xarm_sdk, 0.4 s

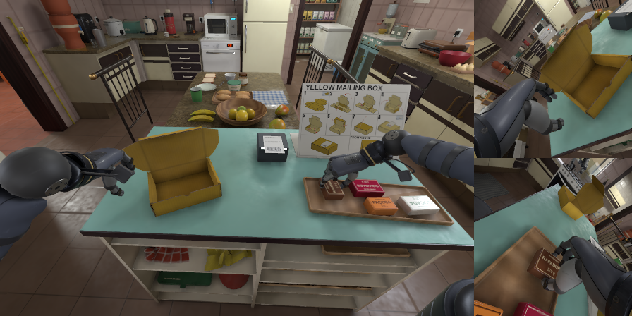R 455 -478 34, 12 7 -99, 32 94 10, 33, tips 15 14 124, 15 79 125, 6 44 70, -10 40 62, -21 39 56. L 549 134 173, 23 1 -97, -93 30 -21, 45, tips 15 -17 125, 23 -76 126, 6 -77 126, -10 -41 66, -21 -39 60. Base. Head -19 40. Camera 131 -27 536, 73 -25 -64, -32 -95 0
right.set_servo_cartesian([455.1, -478.2, 33.9, 174.0, 5.3, 160.6])
right.set_gripper_position(291)
right.move_thumb(15.1, 13.5, 124.2)
right.move_index(15.4, 79.1, 125.4)
right.move_middle(6.1, 43.7, 70.1)
right.move_ring(-9.7, 39.9, 62.2)
right.move_little(-20.7, 39.3, 56.0)
left.set_servo_cartesian([548.7, 134.2, 172.7, -167.7, 4.6, -106.7])
left.set_gripper_position(395)
left.move_thumb(14.9, -17.0, 124.5)
left.move_index(23.5, -76.4, 125.6)
left.move_middle(6.2, -77.0, 125.6)
left.move_ring(-9.7, -40.5, 66.0)
left.move_little(-21.2, -39.3, 59.7)
base.move(0.0, 0.0, 0.0)
head.move(-18.7, 39.9)

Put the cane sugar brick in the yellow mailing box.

right.set_servo_cartesian([455.0, -476.6, 61.9, 174.0, 5.3, 160.4])
right.set_gripper_position(161)
right.move_thumb(16.1, 25.6, 123.4)
right.move_index(16.4, 66.9, 123.6)
right.move_middle(6.1, 43.7, 65.7)
right.move_ring(-9.6, 40.3, 57.9)
right.move_little(-20.6, 39.3, 53.5)
left.set_servo_cartesian([548.5, 134.2, 173.0, -167.7, 4.6, -106.7])
left.set_gripper_position(400)
left.move_thumb(14.8, -16.5, 124.8)
left.move_index(23.6, -76.6, 125.6)
left.move_middle(6.2, -77.2, 125.6)
left.move_ring(-9.9, -40.3, 65.5)
left.move_little(-21.3, -39.3, 59.3)
base.move(0.1, 0.0, 0.0)
